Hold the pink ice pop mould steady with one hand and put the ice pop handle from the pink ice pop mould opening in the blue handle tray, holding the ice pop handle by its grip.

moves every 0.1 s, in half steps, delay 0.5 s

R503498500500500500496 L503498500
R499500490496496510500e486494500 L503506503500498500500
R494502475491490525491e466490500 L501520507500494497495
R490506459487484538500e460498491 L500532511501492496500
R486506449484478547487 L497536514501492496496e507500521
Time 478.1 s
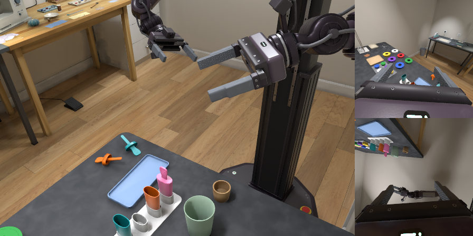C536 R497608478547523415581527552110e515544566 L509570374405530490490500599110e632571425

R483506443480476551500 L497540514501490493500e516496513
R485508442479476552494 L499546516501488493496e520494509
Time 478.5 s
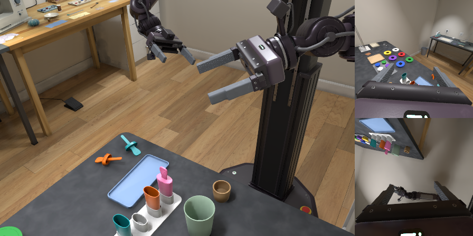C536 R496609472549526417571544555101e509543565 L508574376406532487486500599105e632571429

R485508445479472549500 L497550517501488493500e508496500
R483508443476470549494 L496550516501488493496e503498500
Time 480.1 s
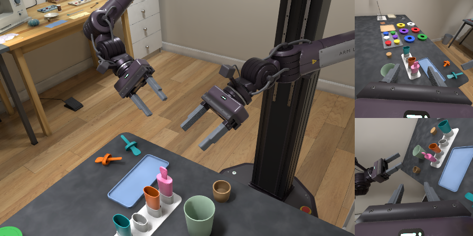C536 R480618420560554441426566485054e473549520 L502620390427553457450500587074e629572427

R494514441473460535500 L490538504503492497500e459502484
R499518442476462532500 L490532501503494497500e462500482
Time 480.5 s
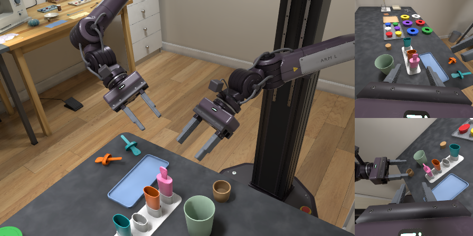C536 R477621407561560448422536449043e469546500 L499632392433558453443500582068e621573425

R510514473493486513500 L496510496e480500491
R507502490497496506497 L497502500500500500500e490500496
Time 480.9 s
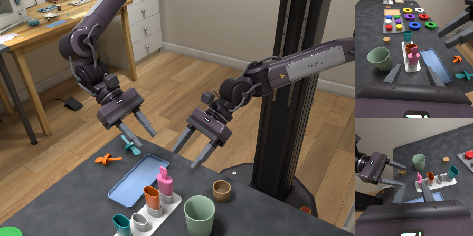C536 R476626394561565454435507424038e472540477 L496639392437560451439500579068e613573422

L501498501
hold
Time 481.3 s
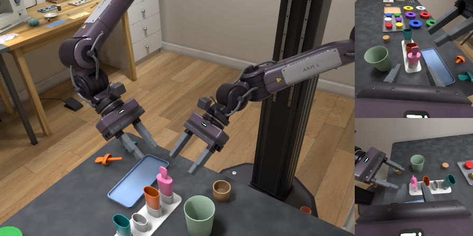C536 R476628390560566455440500420036e476538469 L495641392437560451438500579068e611573421

hold
hold
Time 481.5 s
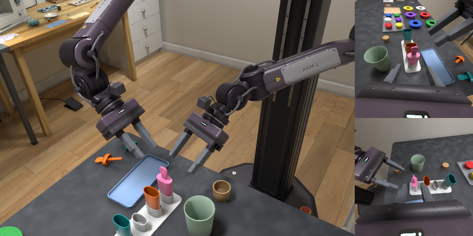C536 R476628390560566455440500420035e476538469 L495641392437560451438500579068e611573421

hold
hold
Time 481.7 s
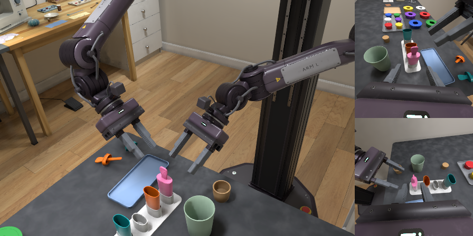C536 R476628390560566455440500420035e476538469 L495641392437560451438500579068e611573421

L504498501
hold
hold
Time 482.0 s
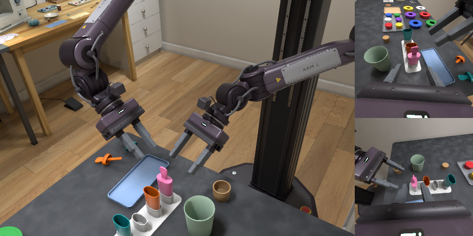C536 R476628390560566455440500420035e476538469 L495641392437560451438500579068e611573421

R513504499 L492510491
R520514492 L479522482
R525520486 L469530472
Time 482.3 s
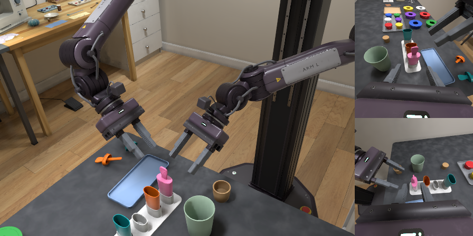C536 R476628390560566455440500420035e476538469 L495641392437560451438500579068e611573421

R525522483500502500500 L468534470
R527522484 L469532472
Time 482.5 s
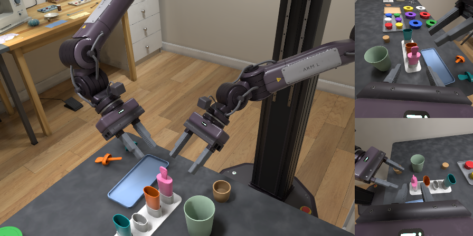C536 R476628390560566455440500420035e476538469 L496641392437560451438500579068e612573421

R528520486e523508486 L472528477
R525518489e518508490 L477520483
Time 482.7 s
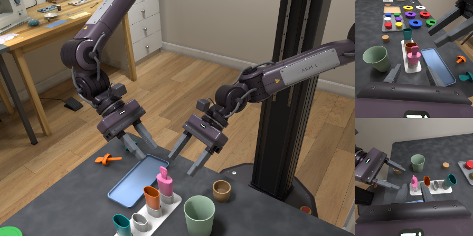C536 R478630389560566455440500420035e478538467 L493643390437560451438500579068e608573421

R521516493 L484512487500500500460
R517512494 L494506494500502500460
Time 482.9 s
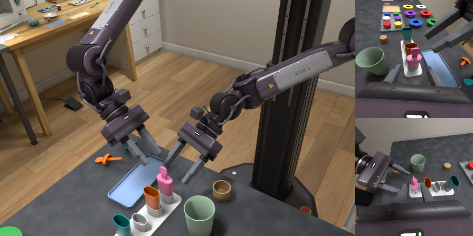C536 R480633386560566455440500420035e482539463 L489648386437560451438500579068e602572420

R516506496 L500500500500502500460
R513502499
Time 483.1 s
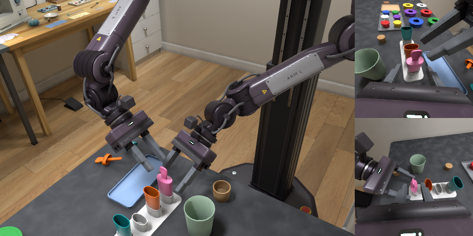C536 R483635384560566455440500420035e484540462 L485651383437560451438500579068e595571420

hold
L503498500500500500460
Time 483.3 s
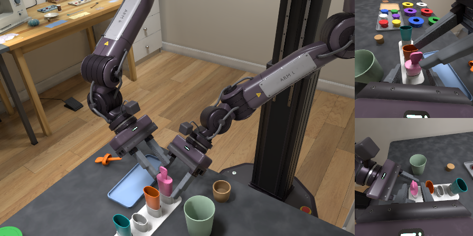C536 R485638383560566455440500420035e487541461 L483653382437560451438500579068e591569420

R503494506501500501465 L503498500500500500460
L503498500500500500490
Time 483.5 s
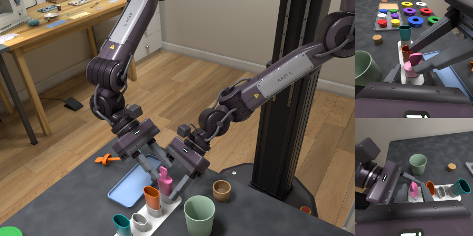C536 R486639382560566455440500420035e488542460 L483653382437560451439500579068e591569420

L501498501500500500490
L503498500500498500490
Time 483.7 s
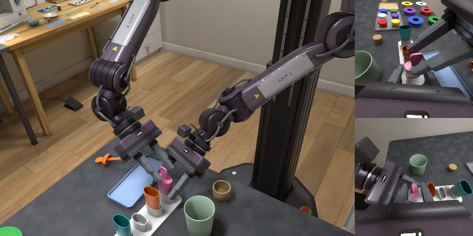C536 R487639382560566455440500420035e489542460 L483653382437560451439500579042e591569420

R504496504
hold
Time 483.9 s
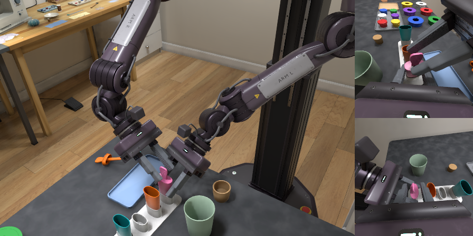C536 R486639382560566455440500420035e489542459 L483653382437560452439500579040e591569420

hold
hold
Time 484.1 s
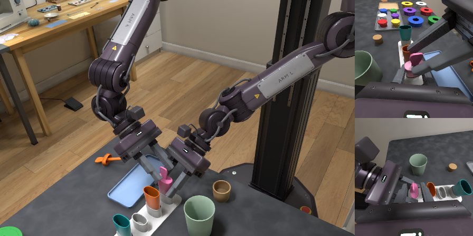C536 R486639382560567455440500420024e489542459 L483653382437560452439500579040e591569420

hold
hold
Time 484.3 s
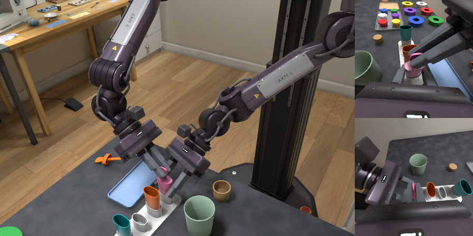C536 R486639382560567455440500420003e489542459 L483653381437561451438500579041e591569420

hold
R504482504e469492520
R504464504
R503444506
R504432507499500499500
R503430506
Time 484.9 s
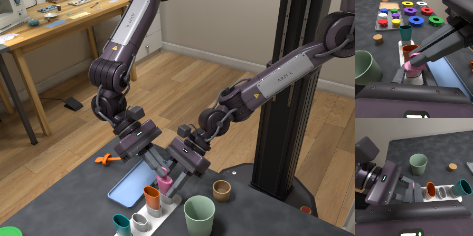C536 R486639382560567455440500420003e489542459 L483653381437561451438500579041e591569420

R504440504
R504464501
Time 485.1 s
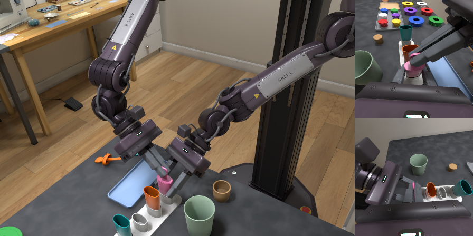C536 R486637382559567455439500420003e482540464 L483653381437561451438500579041e591569420

R506488500
hold
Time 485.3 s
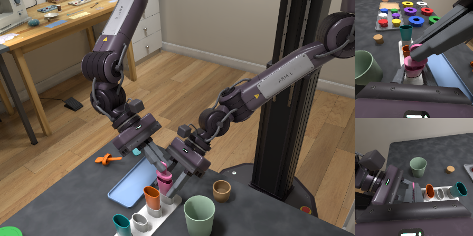C536 R486631382559567455439500421003e475539471 L483653381437561451438500579041e591569420

hold
hold
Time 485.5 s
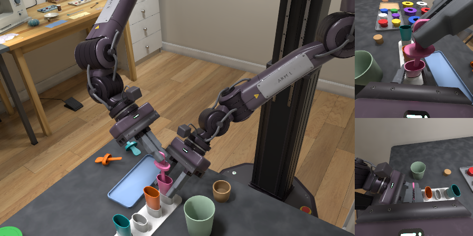C536 R486623383559566454439500421003e471537476 L483653382437561451438500579041e591569420

hold
R506496503
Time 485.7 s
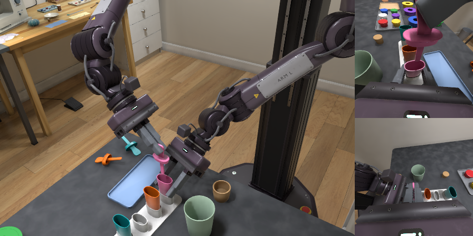C536 R486621383560566455439500421003e470537476 L483653382437561451438500579041e591569420

R507496504
R507498504
